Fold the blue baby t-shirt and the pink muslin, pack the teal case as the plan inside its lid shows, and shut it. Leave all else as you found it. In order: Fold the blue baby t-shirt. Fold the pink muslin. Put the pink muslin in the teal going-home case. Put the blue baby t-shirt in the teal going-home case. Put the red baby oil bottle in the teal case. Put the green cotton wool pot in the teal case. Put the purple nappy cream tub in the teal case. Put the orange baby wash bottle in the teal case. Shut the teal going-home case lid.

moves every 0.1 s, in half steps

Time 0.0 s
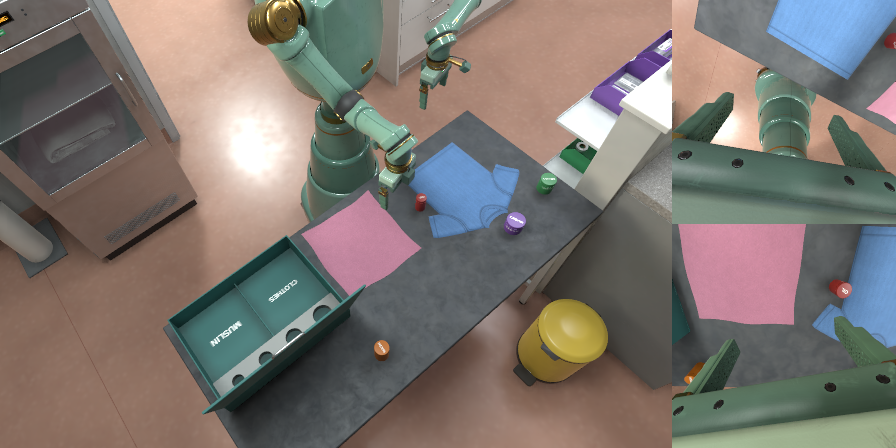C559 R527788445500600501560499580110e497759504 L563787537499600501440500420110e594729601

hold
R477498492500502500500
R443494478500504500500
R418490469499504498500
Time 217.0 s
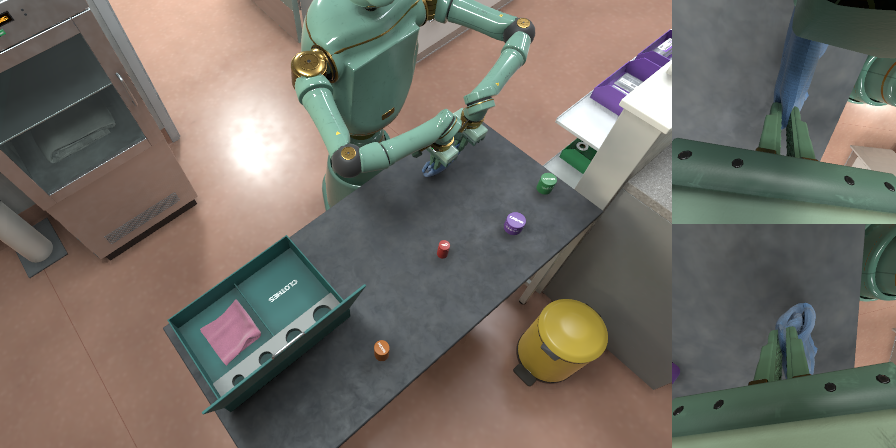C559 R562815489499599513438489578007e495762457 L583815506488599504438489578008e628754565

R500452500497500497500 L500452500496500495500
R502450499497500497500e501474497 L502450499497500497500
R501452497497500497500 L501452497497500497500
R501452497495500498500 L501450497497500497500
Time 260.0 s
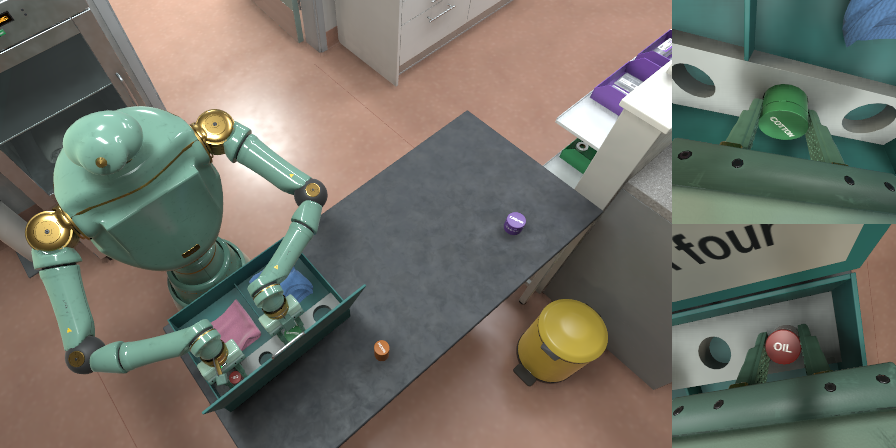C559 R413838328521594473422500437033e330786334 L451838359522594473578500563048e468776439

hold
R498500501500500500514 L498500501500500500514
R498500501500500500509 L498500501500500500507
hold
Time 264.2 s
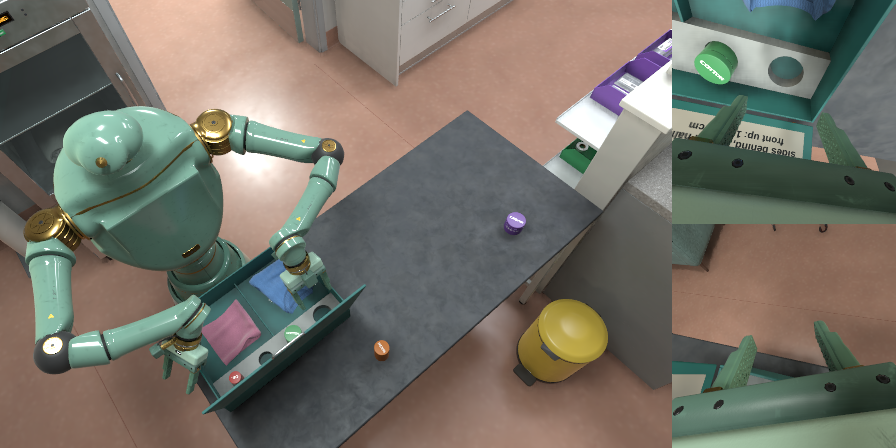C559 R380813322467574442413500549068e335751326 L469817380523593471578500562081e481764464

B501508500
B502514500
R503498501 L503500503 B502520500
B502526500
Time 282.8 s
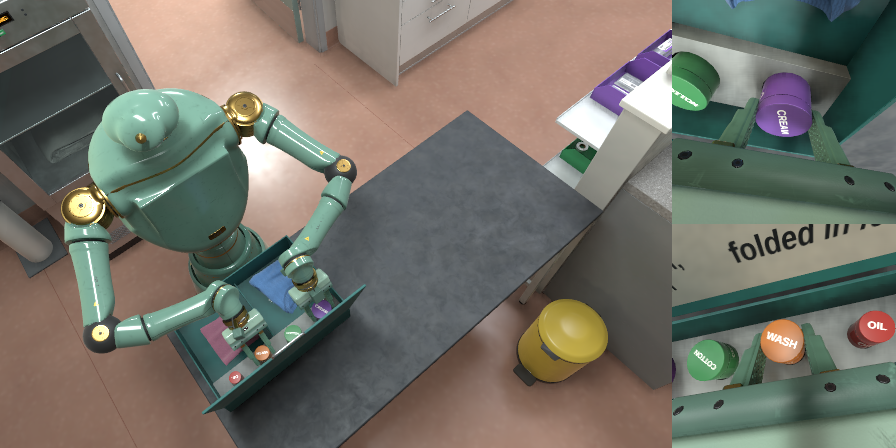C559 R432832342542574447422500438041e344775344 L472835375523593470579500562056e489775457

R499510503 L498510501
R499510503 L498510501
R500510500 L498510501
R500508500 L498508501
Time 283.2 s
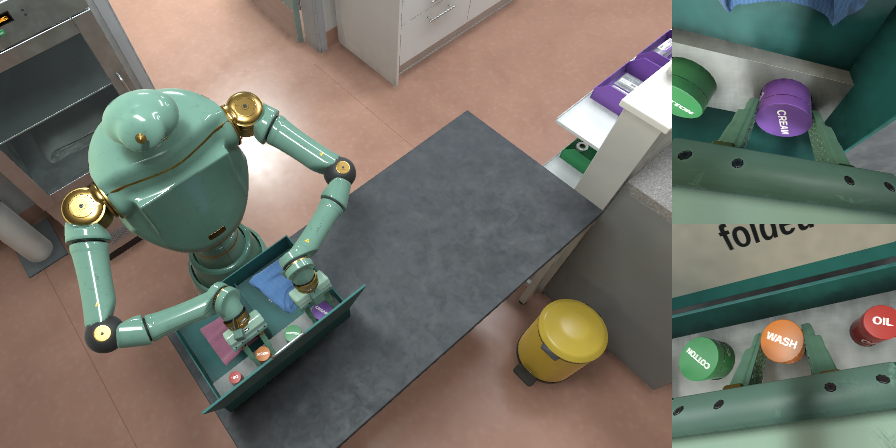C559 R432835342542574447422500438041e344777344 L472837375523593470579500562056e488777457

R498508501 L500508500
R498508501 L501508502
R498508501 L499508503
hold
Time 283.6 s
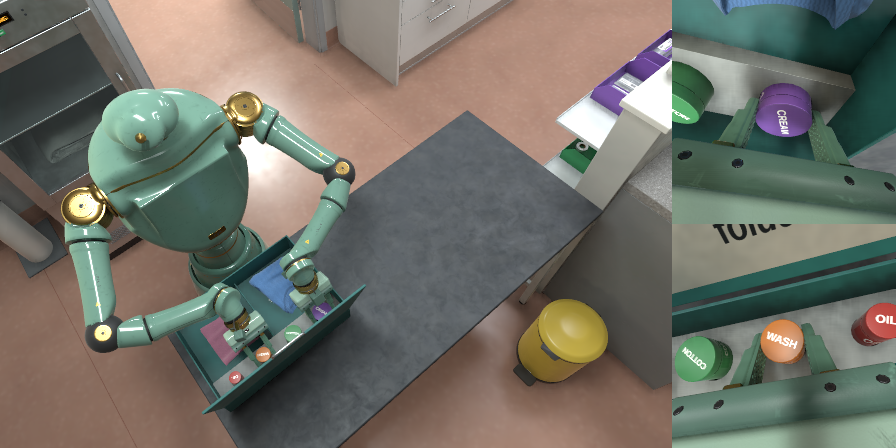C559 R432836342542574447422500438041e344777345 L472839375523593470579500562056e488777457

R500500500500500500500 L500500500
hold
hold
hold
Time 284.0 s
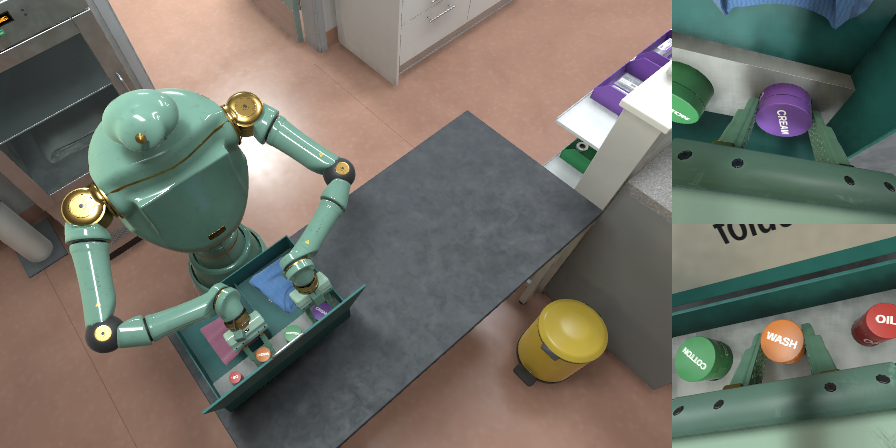C559 R432836342542574447422500438041e344777345 L472839375523593470579500562056e488777457

hold
hold
R498500501500500500514 L498500501500500500514
R498500501500500500507 L498500501500500500505
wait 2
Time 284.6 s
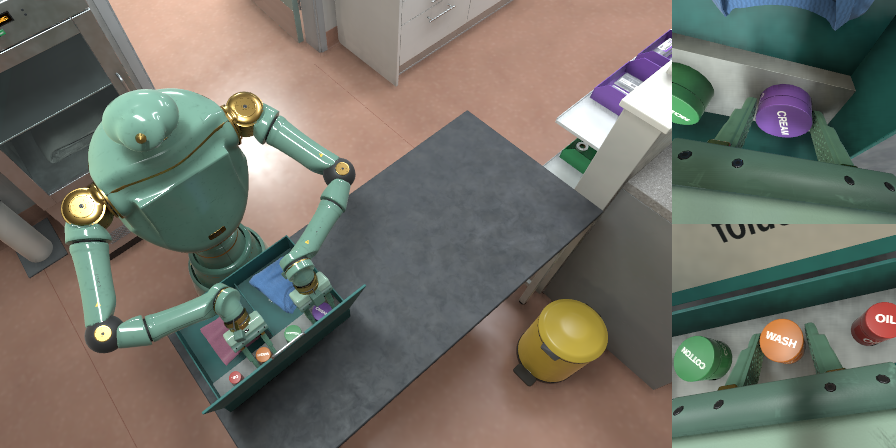C559 R432836342542574447422500438048e344777345 L472839375523593471579500562061e488777457

R500498500500500500507 L500498500500500500507
hold
hold
R496492506 L497490503
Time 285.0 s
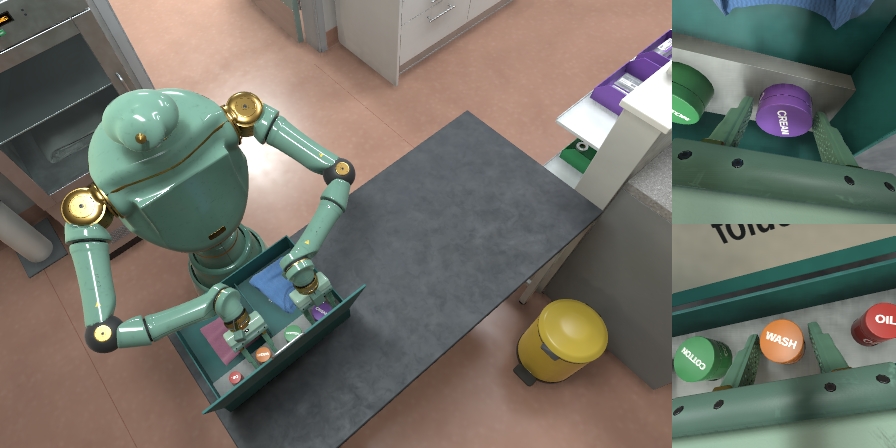C559 R432836342542574448422500438055e344777345 L472839375523593471579500562068e488777457

R490482513500500500503 L494480507
R482470520 L492466512
R479464526 L489456515
R477458529 L487450516
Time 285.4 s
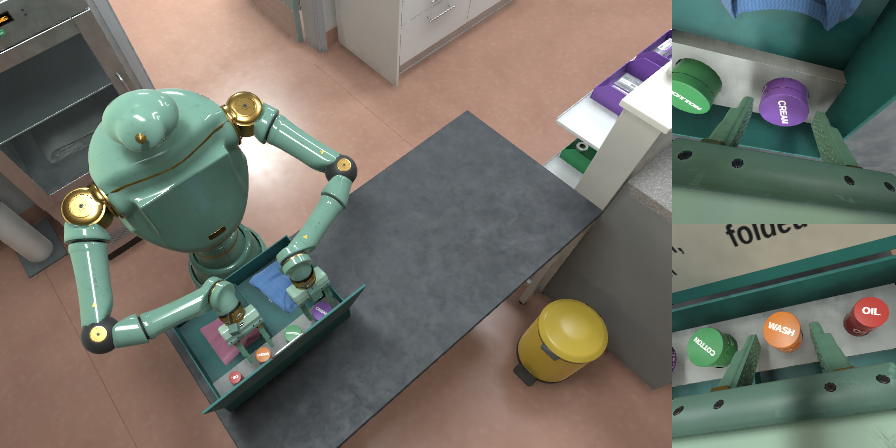C559 R429831346542574448422501438058e342776344 L470832377523593470579500562068e490774458

R476458530 L487450516
R477456529 L489450520
R479456528 L490452524
R479454528 L492454527
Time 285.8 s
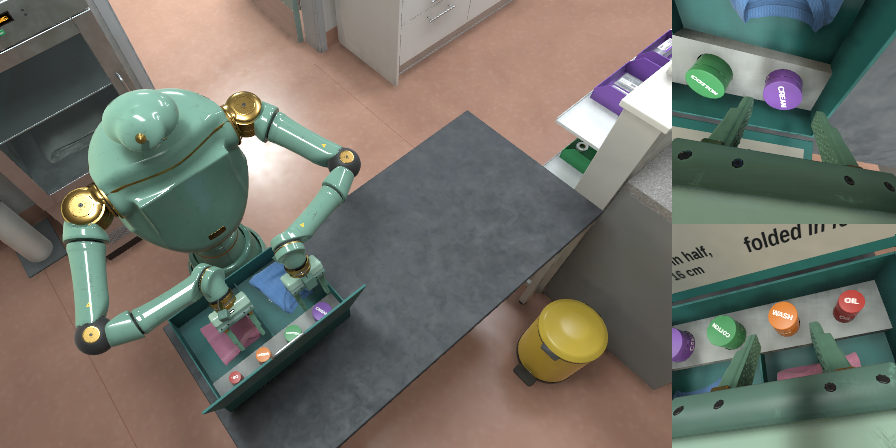C559 R424821352542574448422501438058e340773342 L468822381523593470579500562068e493769459

R481454527 L493458531
R482454529499500503500 L495458535
R484454528 L495458535500498500500
R486460523501500502500 L495464530
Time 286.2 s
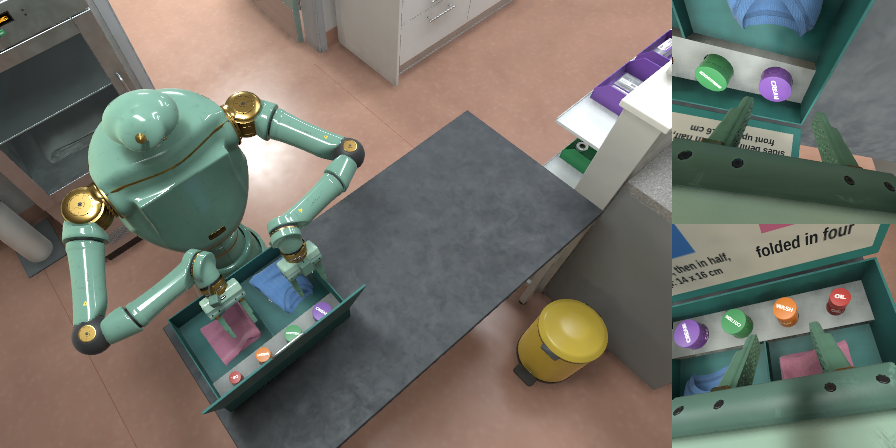C559 R420812358542574447422500437058e341769341 L467813388523593470578500562068e496763463

R488470518 L496472521
R493484509 L498484512
R497494503
hold
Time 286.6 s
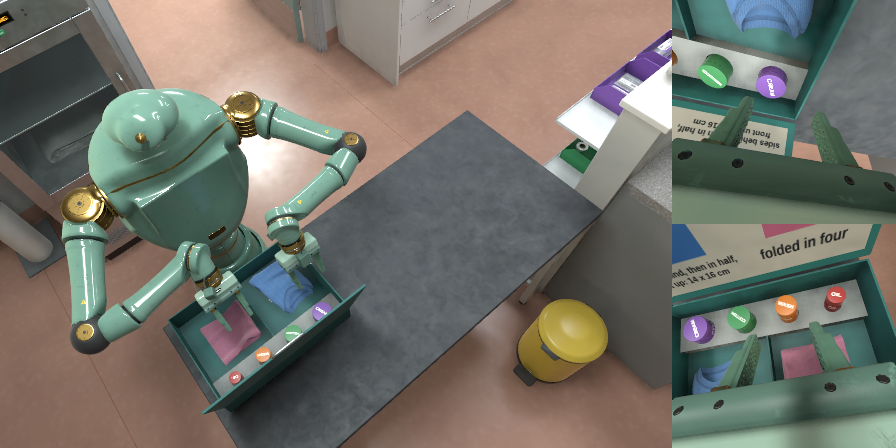C559 R419808360542575448422500437058e342767341 L466809391523593470578500563068e497760465

hold
R500498500
R500494500 L498496501
R501488502e501482502 L498488501e498486501
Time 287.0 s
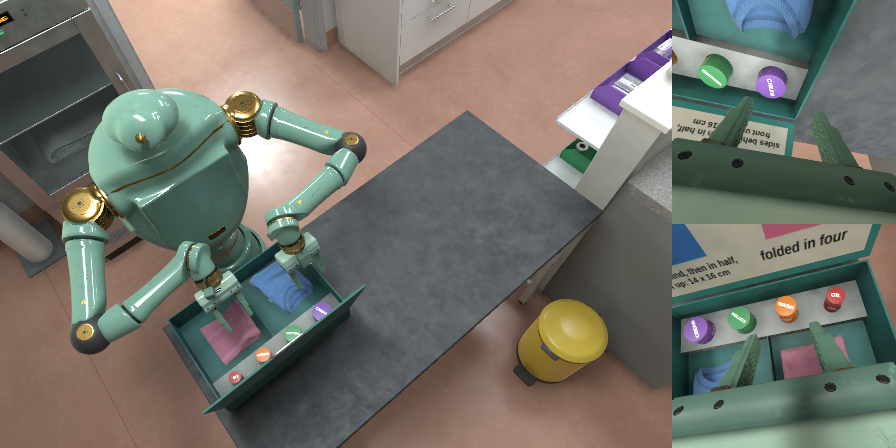C559 R419807360541575448422500438058e342766341 L466809391523593471578500563068e497760465

R499480503e497472503 L500478500e497474503
R499470503e496464506 L501470502e495466504
R496464502e494460507 L499464503e493460505
R498456501e494452507 L498456501e493452505
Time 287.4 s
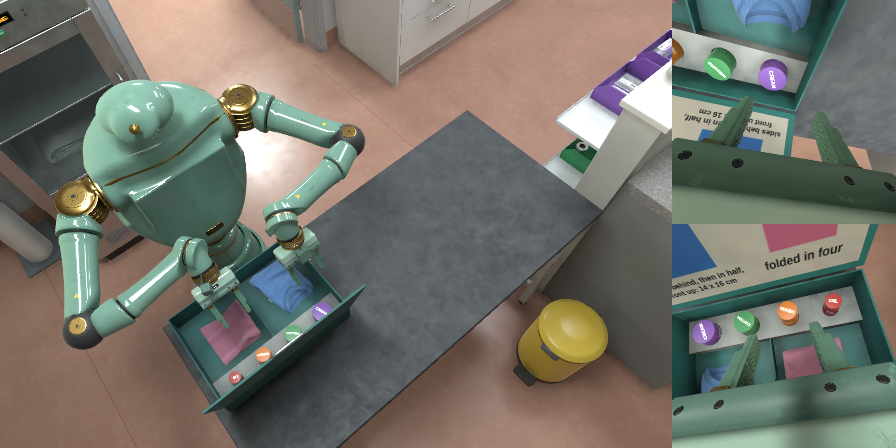C559 R419800360541574448422500438058e342759342 L466802391523593471578500563068e496753466

R498450501e494448507 L498448501e493448505
R501446502e496446506 L498444501e493446505
R500450500e494450507 L500450500e493450505
R500454500e494454507 L500456500e493454505
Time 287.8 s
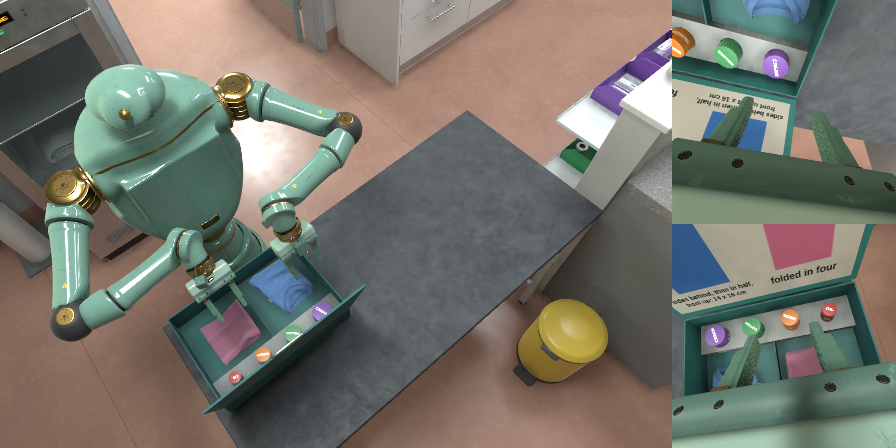C559 R419790360541575448422500438058e341748343 L466792391523593471578500563068e494742467

R498456501e494454507 L501458502e493454505
R499460503e494456507 L499458503e493456505
R498460501e494456507 L498458501e493456505
R500456500e496454506 L498456501e494456502
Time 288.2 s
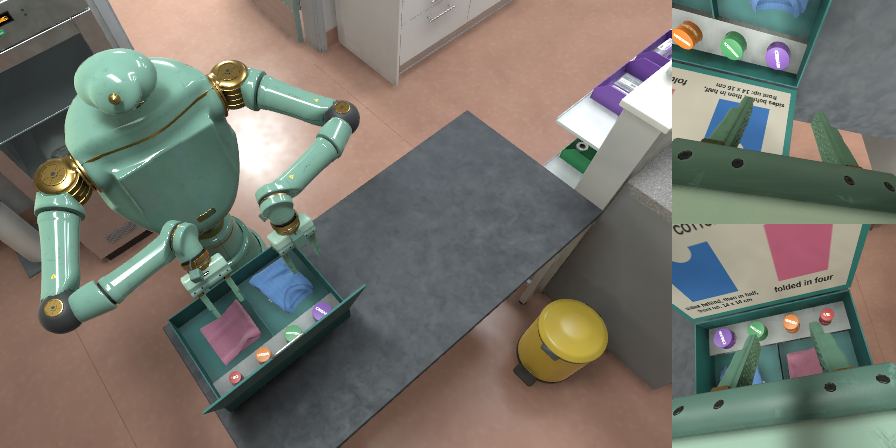C559 R419781360541575448422500438058e339739345 L466783391523593471578500563068e493733468

R500456500e496454506 L500458500e495458504
R501456502e496454506 L500456500e495456504
R498454501e496452506 L500454500e495452504
R498456501e495454504 L499456503e495454504
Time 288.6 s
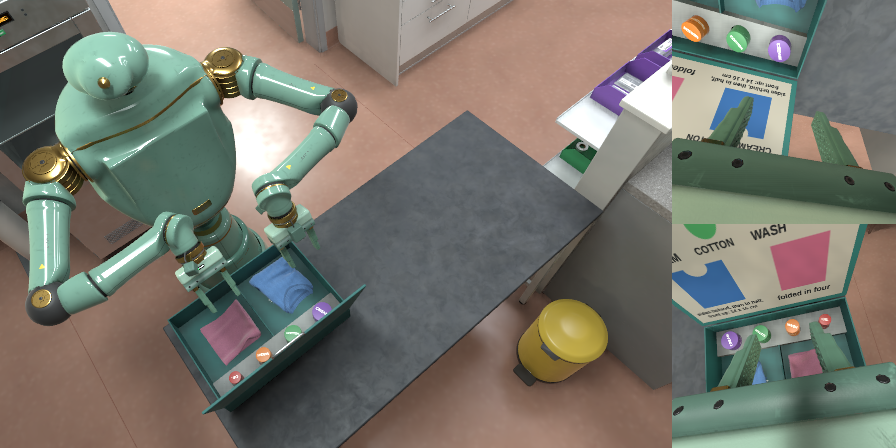C559 R419772360541575448422500438058e338729346 L466773391523593471578500563068e492723468

R500454500e497454503 L499456503e497454503
R500460500e497460503 L500460500e496460502
R500462500e497462503 L500462500e496462502
R500462500e497460503 L500462500e496460502
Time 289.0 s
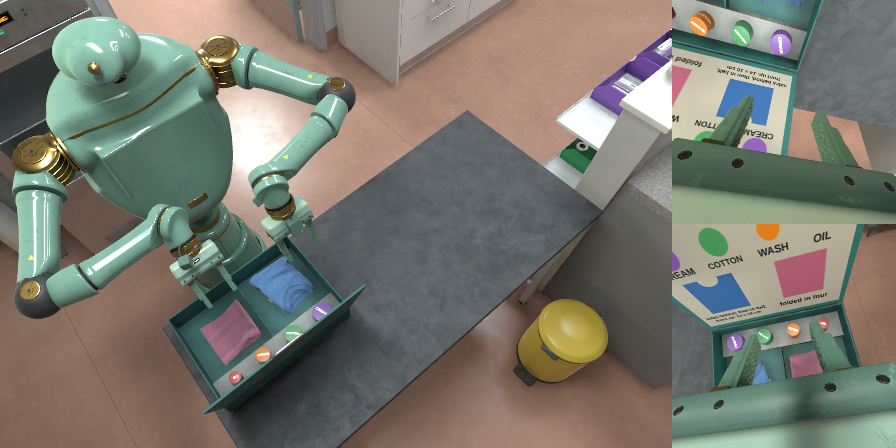C559 R419763360541575448422500438058e338720347 L466765391523593471578500563068e491714469

R499462503e497460503 L498460501e496460502
R499458503e497458503 L500458500e496458502
R500456500e497456503 L500456500e496456502
R500456500e497454503 L499458503e496456502
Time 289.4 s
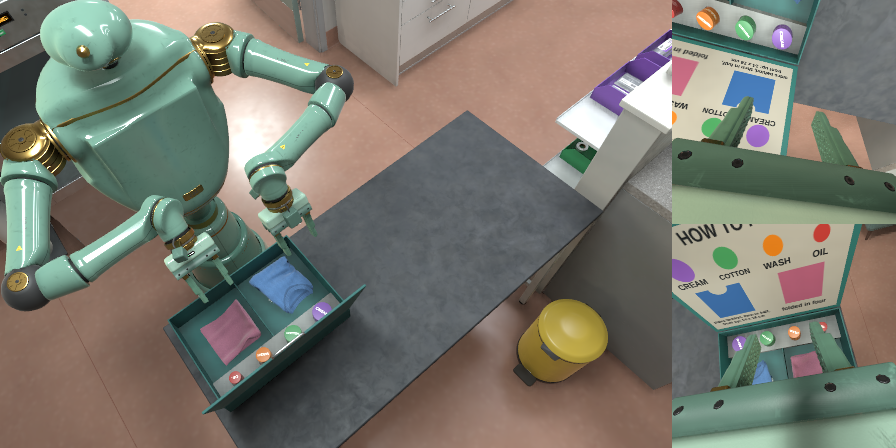C559 R419755360541575448422500438058e337711347 L466756391523593471578500563068e490705469

R498454501e499454503 L498454501e496454502
R498456501e499454503 L500456500e498454501
R500458500e499458503 L500458500e498458501
R500454500e499456503 L500454500e498456501
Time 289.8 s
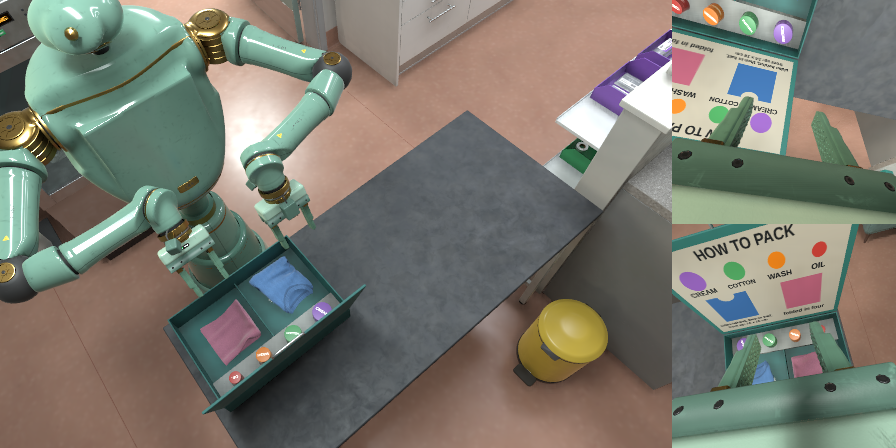C559 R419747360541575448422500438058e337701348 L466748391523593471578500563068e490696470

R500454500e499456503 L498456501e498456501
R498456501e499456503 L499458503e498456501
R498458501e499456503 L499458503e498456501
R500464500e499458503 L500462500e498458501
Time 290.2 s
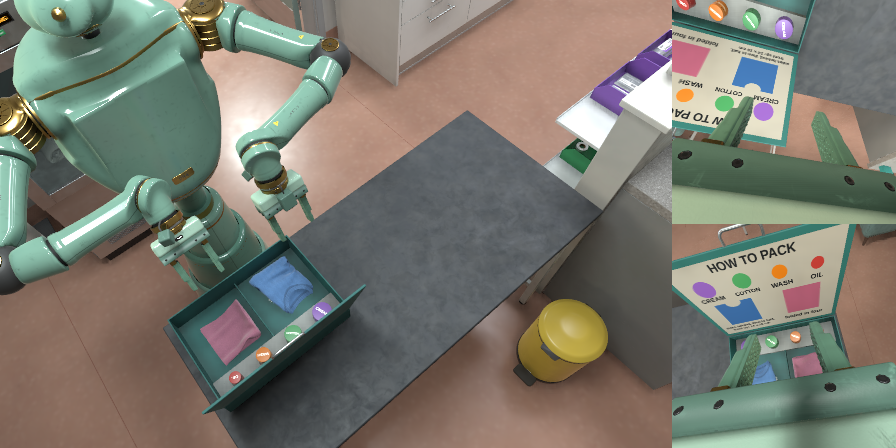C559 R419736360541575448422500438058e337692348 L466738391523593471578500563068e490687470

R500470500e501466502 L500470500e497466499
R501480502e501478502 L500478500e500476500
R499488503 L500486500
hold
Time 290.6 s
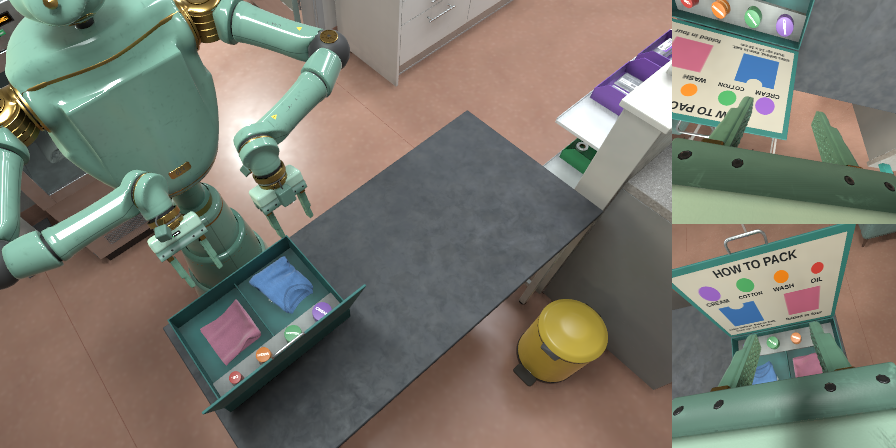C559 R419733360541575448422500438058e337687348 L466735391523593471578500563068e489681470

hold
hold
hold
R505498496503506497500 L502504510
R511496491506510493495 L505512522
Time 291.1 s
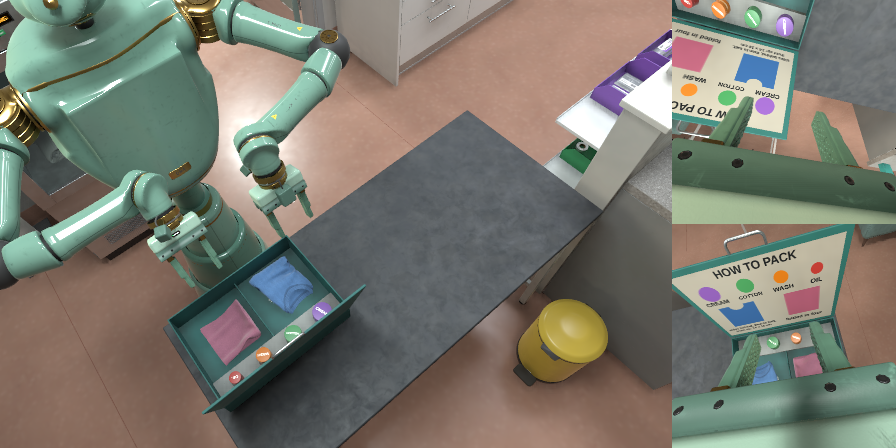C559 R419733360541575448421501439058e337687348 L466735392523593471578500563068e490681470

R521496487510516487500 L509520533
R526496485511522485500 L514526540
R527498482513524484500 L516528543
R527496482515524483495 L514530544
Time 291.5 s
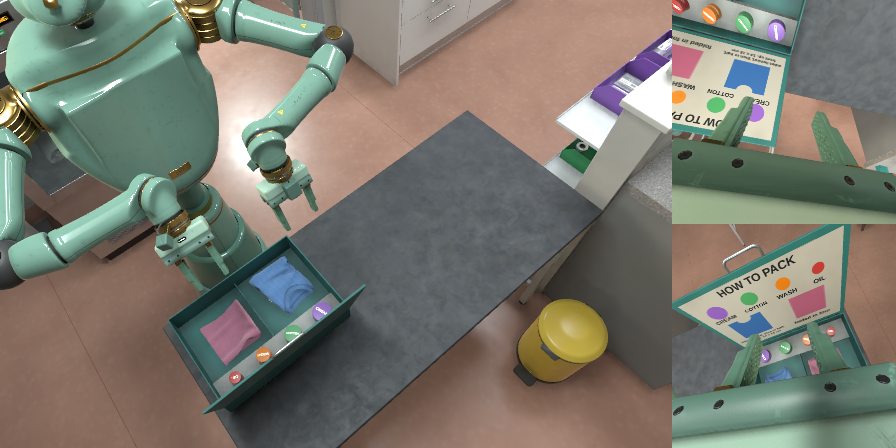C559 R424733357541575448415511449053e339688349 L468739398523593470578500563068e492684478

R526496480515524483500 L514530544
R526496480513524484497 L514528544
R526496480513526484500 L514528544
R527496482514526481497 L514530544
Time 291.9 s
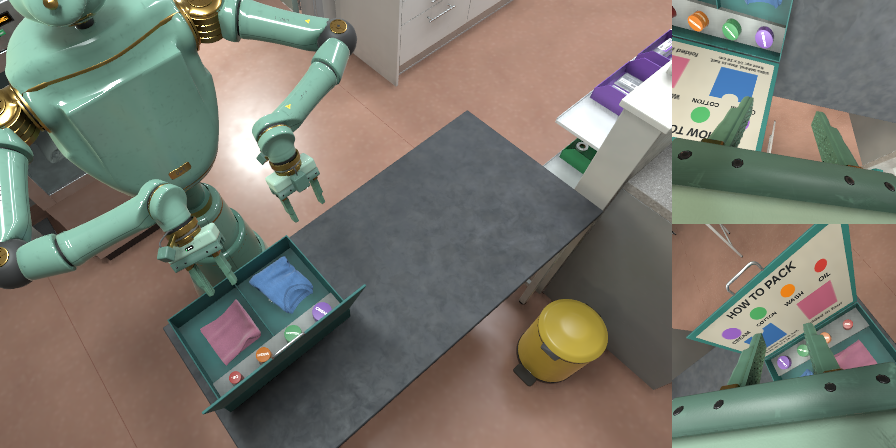C559 R429732353540575448409526468045e343690350 L472746407523593470578500563068e493687488

R527496482514524481500 L516530543
R525496481513524484497 L514528544
R527496482513524484500 L514528544
R527496482513524484497 L514530544
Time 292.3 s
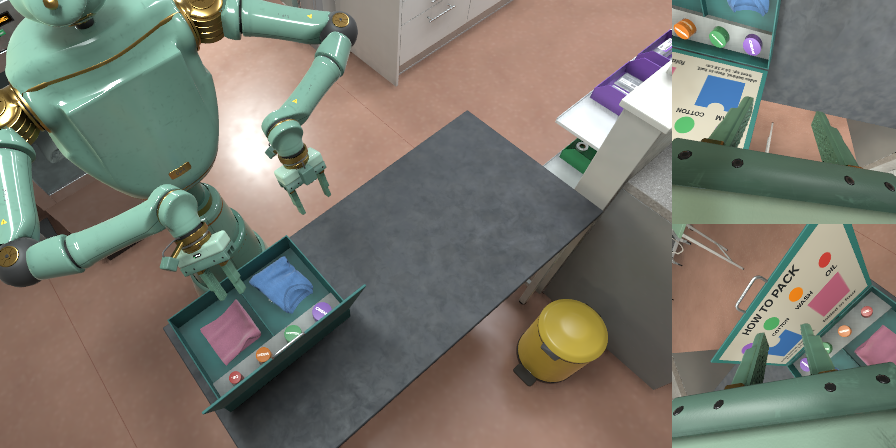C559 R436732348540576448409541491039e346691352 L475753417523593470578500563068e494690497

R527496482514524481500 L514530544
R526496480514524481497 L514528544
R526496480513524484500 L514528544
R527496482513524484500 L514528544
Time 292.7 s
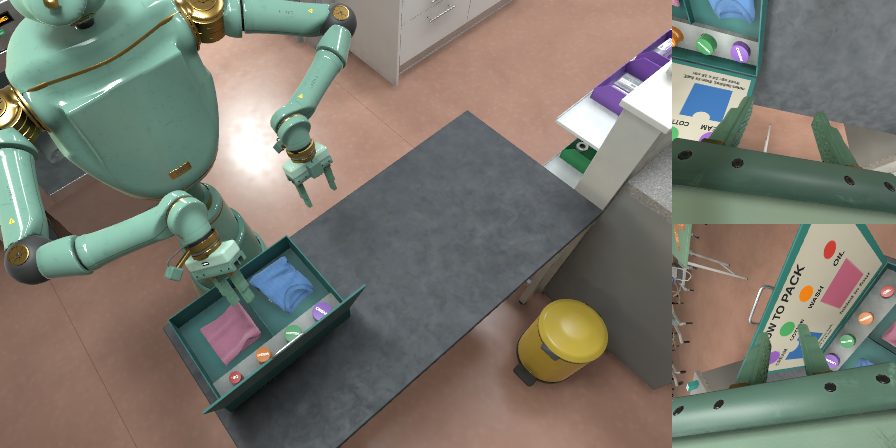C559 R442731344540576449415552511033e350693354 L478759427523593471578500563068e493691507

R527496482513524484500 L514530544
R527496482514524481494 L514530544
R526496480514526481500 L514530544
R525496481513524484500 L514528544
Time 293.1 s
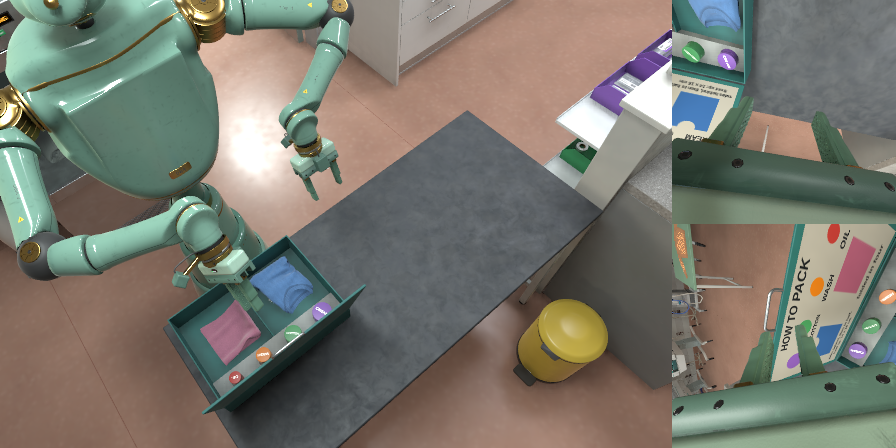C559 R448731340540576449426560532027e355694356 L481765436523593471578500563068e492691516

R526496480513524484500 L514528544
R527496482514524481495 L514528544
R527496482514524481500 L514530544502502499500
R525496481513524484500 L516528543
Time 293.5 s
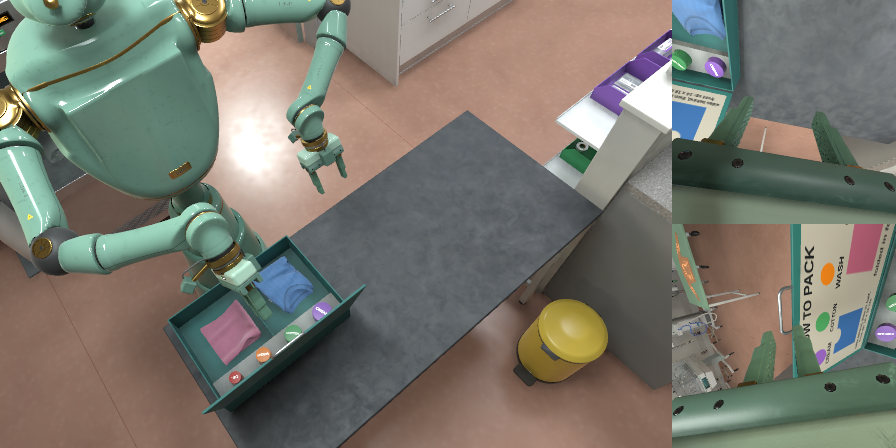C559 R454730336540577450441564550022e360694358 L484772445523593471578500562068e490690524

R520496485510520487500 L512522534
R515496489507514491500 L508516525
R508498494 L504508514
R501498497501502497500
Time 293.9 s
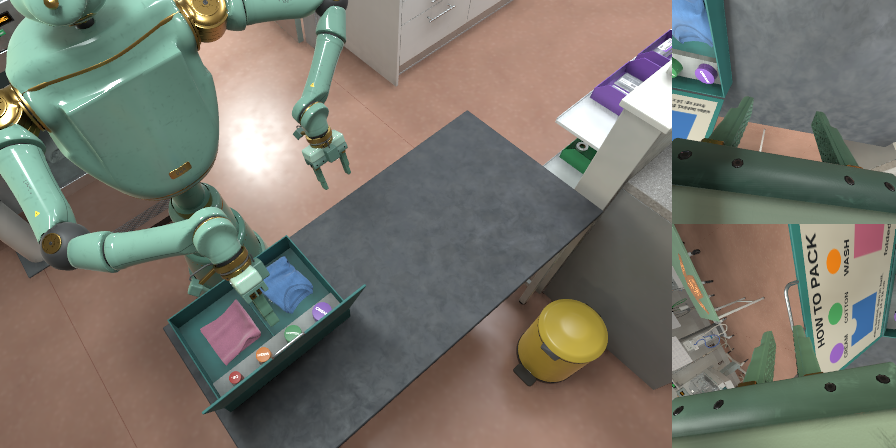C559 R457730333540577450452564560022e363694361 L486775450523593471579500562068e489690528

hold
hold
R503506497500500500497
R508516492501500502500
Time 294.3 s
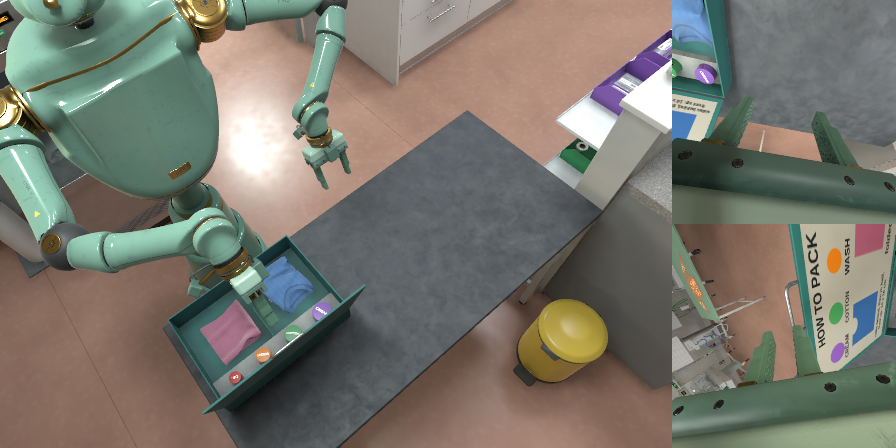C559 R457730333540577450452564560020e363694361 L486775450523593471579500562068e489689528

R512526486503500503500
R515532483504500505500
R514534481504500505500 L498500501
R515534483503500503500
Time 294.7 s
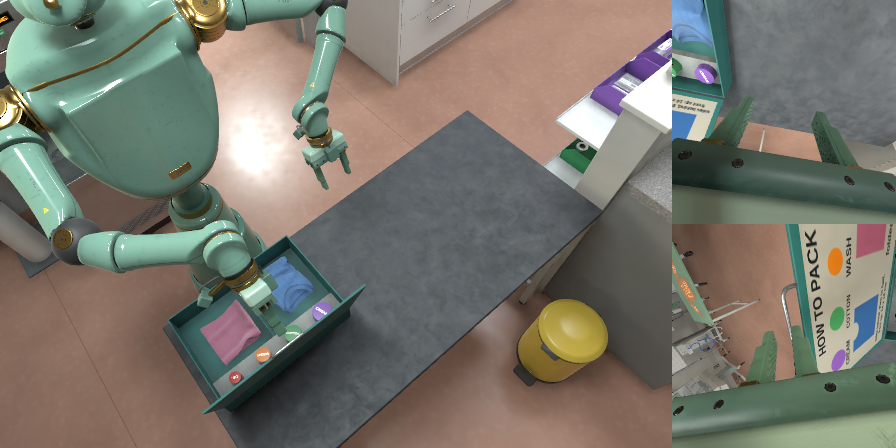C559 R460737329537579452450561562019e368695364 L486775450523593471578500562068e489690528

R512528486503500503500
R507520491503500501497
R504508494
hold
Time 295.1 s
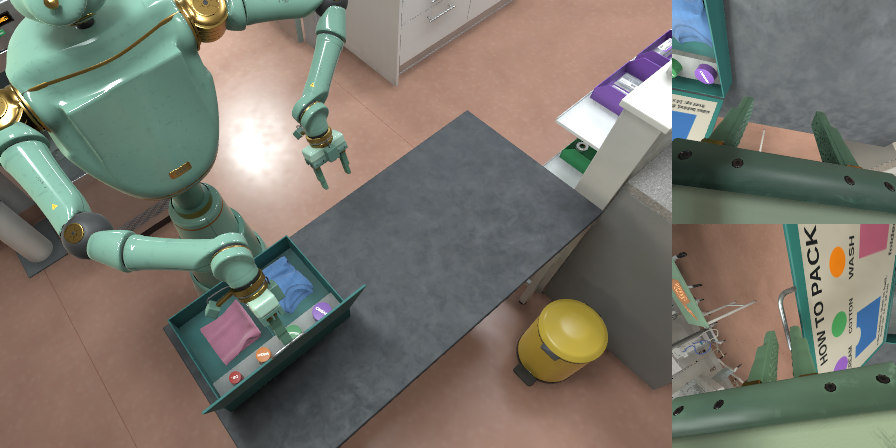C559 R462742327537581454450559563016e371695367 L486775450523593471579500562068e489690528

hold
hold
hold
R498500501
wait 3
R500500500
R503504497
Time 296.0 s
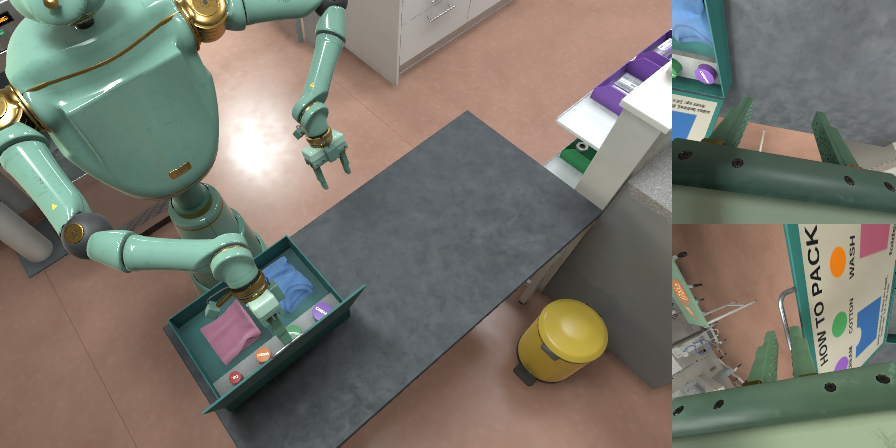C559 R462742327537581454450559563016e371695367 L486775450523593471578500562068e489690528

R505508496
R505508496
R502508495
R502508495
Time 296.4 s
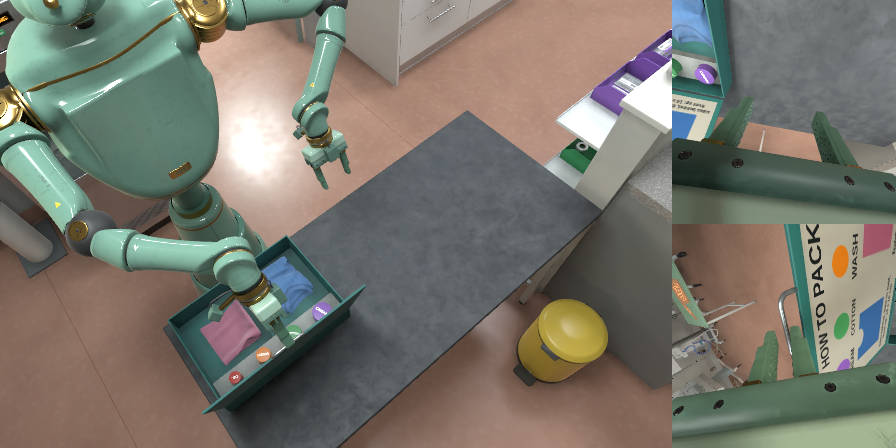C559 R463744326537581454450559563016e373695368 L486775450523593471578500562068e489690528

R504508494
R505508496
R505508496
R502508495
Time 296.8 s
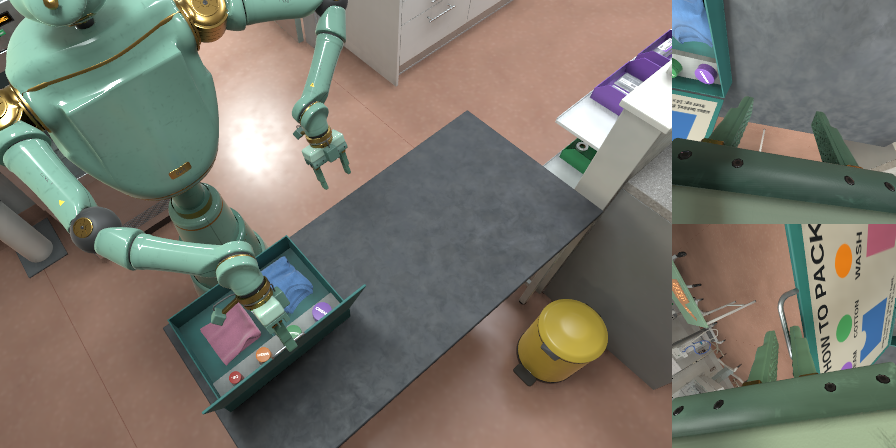C559 R464745325537581454450559563016e375695370 L486775450523593471578500562068e489690528

R502506495
R501504497
R500502500
hold
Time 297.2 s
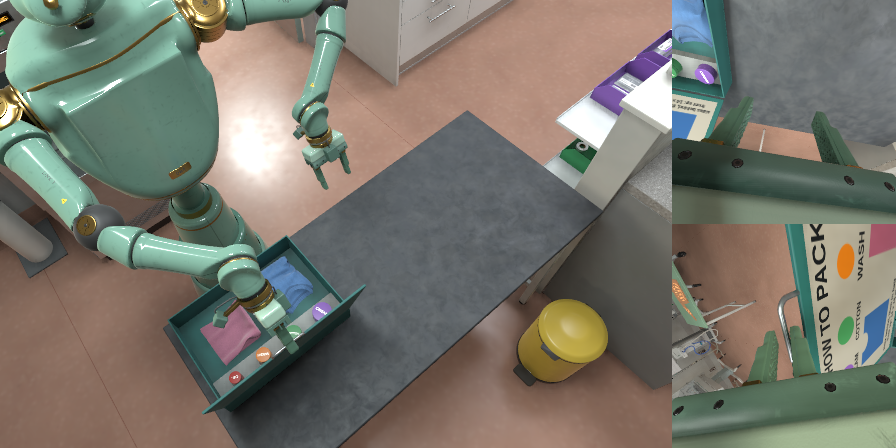C559 R465747324537581454450559563016e376695371 L486775450523593471578500562068e489690528

hold
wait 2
R500502500500500500496
hold
R498502501500500500497
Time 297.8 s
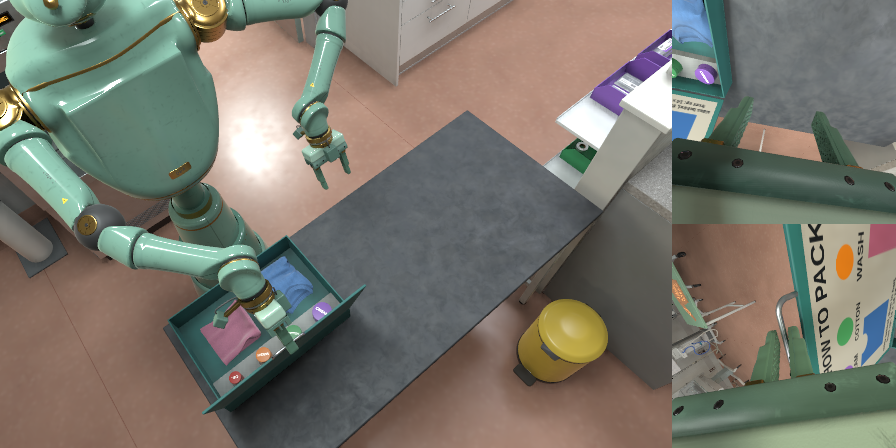C559 R465748324537581454450559563012e376695371 L486775450523593471578500562068e489690528

hold
R498500501500500500497
hold
R500498500
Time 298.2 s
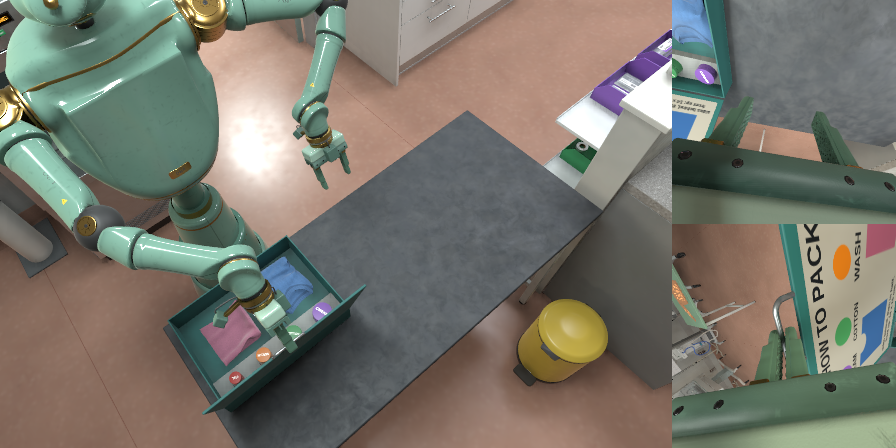C559 R464748324537581454450559564006e376696371 L486775450523593471578500562068e489690528

hold
R500498500500498500497
hold
hold
R496496506498498501505
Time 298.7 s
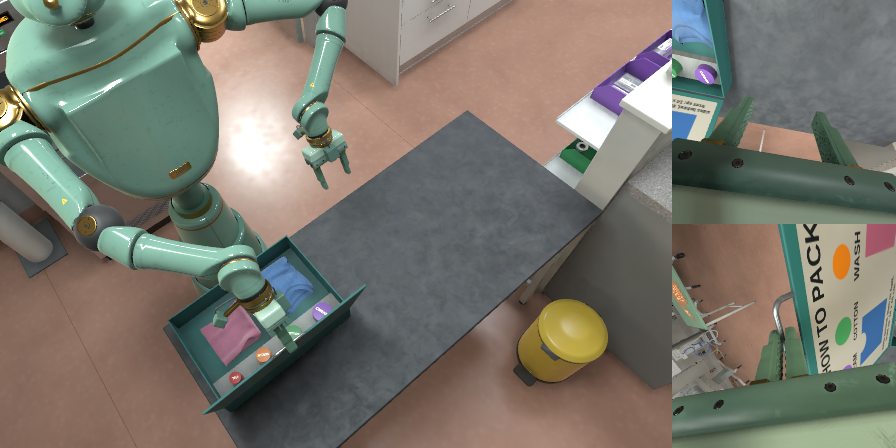C559 R464748324537581454450559564006e376696371 L486775450523593471578500562068e489690528

R491496510
R484494520
R477492527501498502500
R473492535e466504475
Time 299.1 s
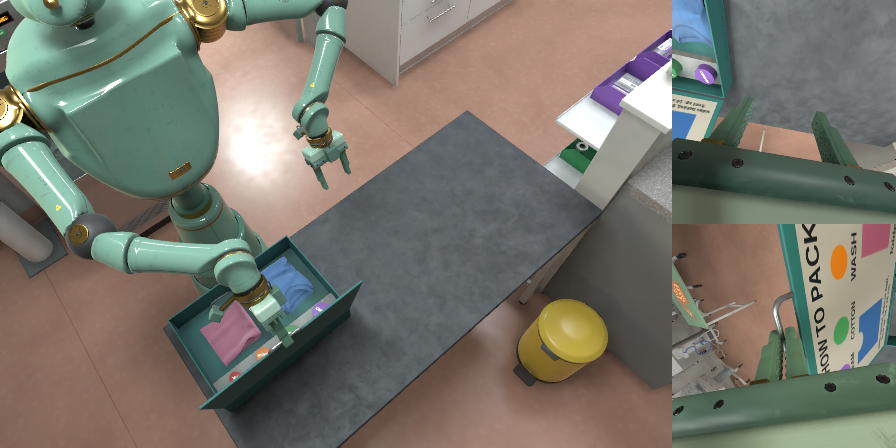C559 R462747328537581454451559564006e371698367 L486775450523593471579500562068e489690528

R469492539502498504500
R465494545
R460496549502498504500
R457498553
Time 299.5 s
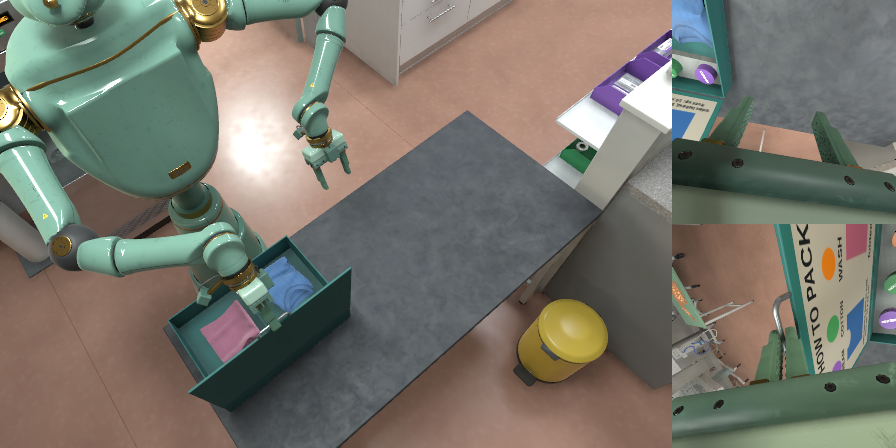C559 R455745336537581454450559564006e362700362 L486776450523593471579500562068e489689528

R456502555
R454504556502498506500
R454508556
R457510553
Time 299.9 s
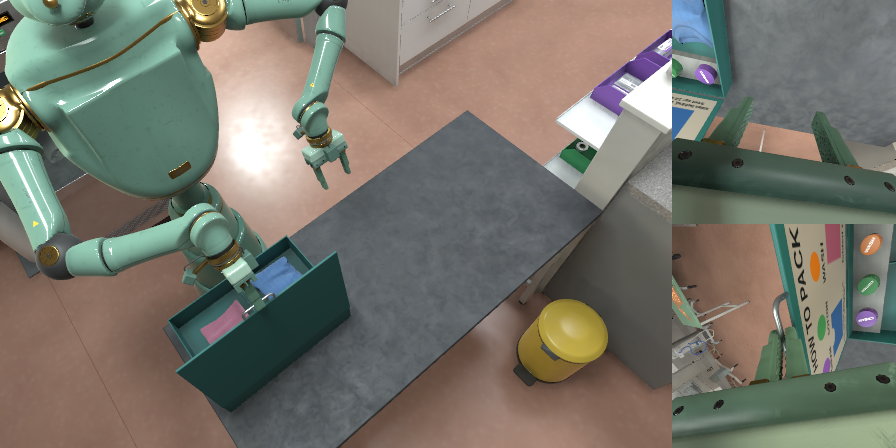C559 R446745348536582455450558564006e355703360 L486775450523593471579500562068e489689528

R459512552502498504500
R466514543504498505500
R472514536
R479512526
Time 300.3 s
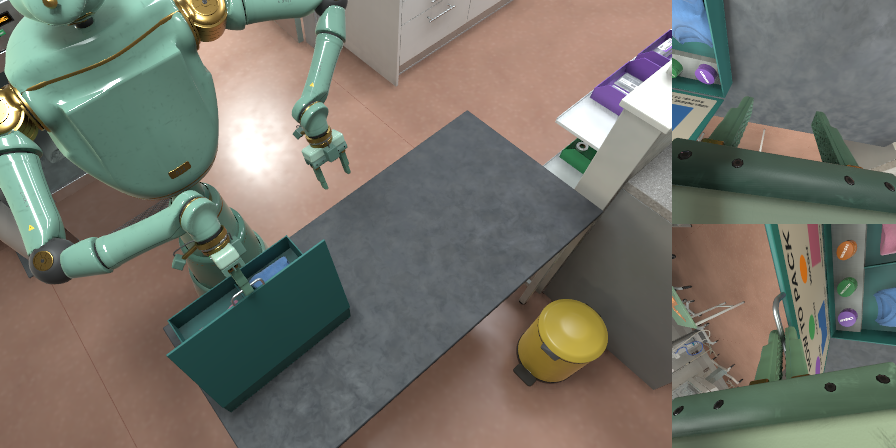C559 R438747357535583456449556565006e350706359 L486775451523593471578500562068e489689528

R484510520
R491506510
hold
hold
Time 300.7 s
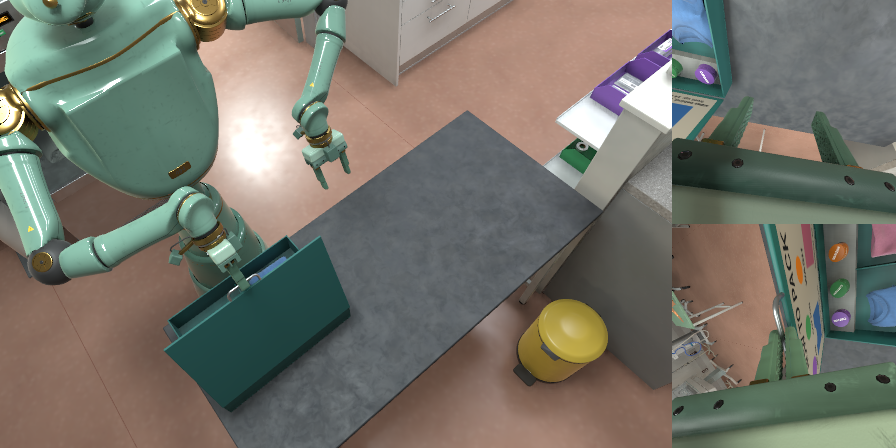C559 R436748360535583457449556565006e349707359 L486775451523593471578500562068e489689528

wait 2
R494506507
R488508514
R481512523
R477516527
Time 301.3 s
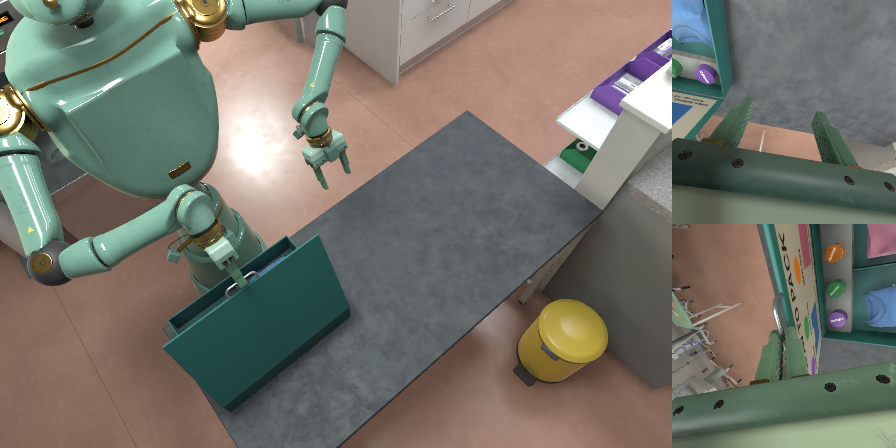C559 R435749362535583456449556565006e348709359 L486775450523593471579500562068e489689528

R470520537502500504500e489510500
R466526543e487512501
R463530546
R462534549503498503500
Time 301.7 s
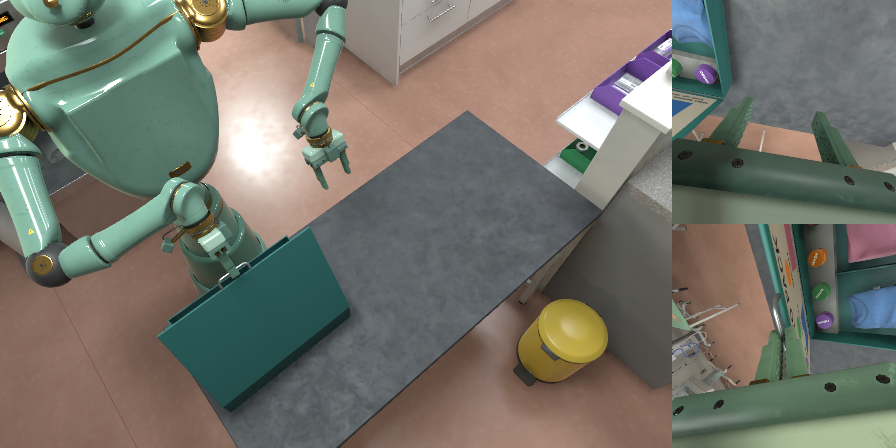C559 R427753371534583457448555565006e345712360 L486775451523593471579500562068e489689528

R460538549
R461540547
R463542546502500504500
R464544543
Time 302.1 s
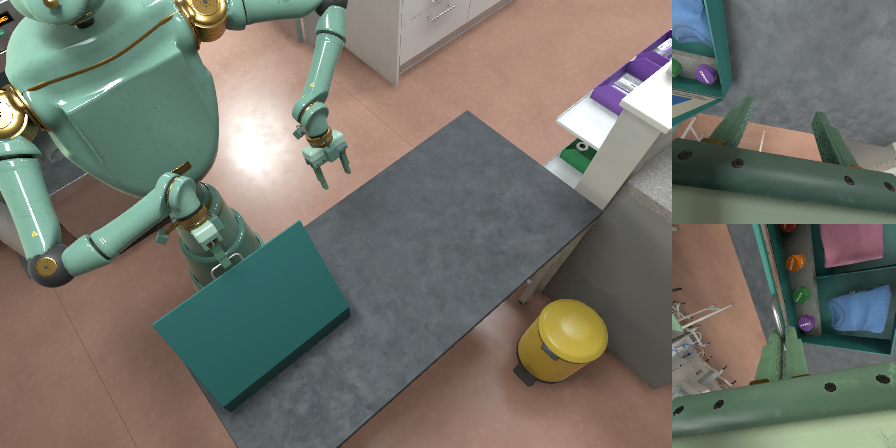C559 R419761381533584458448554566006e342718363 L486775451523593471578500562068e489689528

R466546543
R467548540503500501500
R467550540
R470550537501500502500
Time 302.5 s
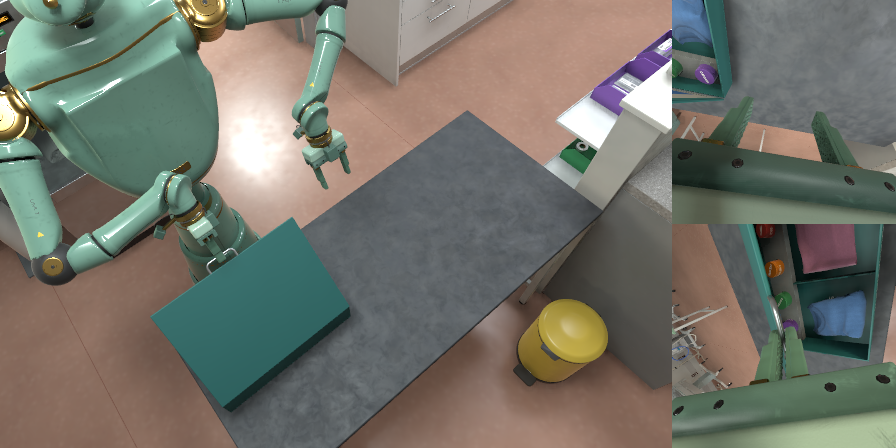C559 R413770389533585459447553567006e338724367 L486775451523593471578500562068e489689528

R470554537501500502500
R471554534503500501500
R474554531503500503500
R477550527e493514514
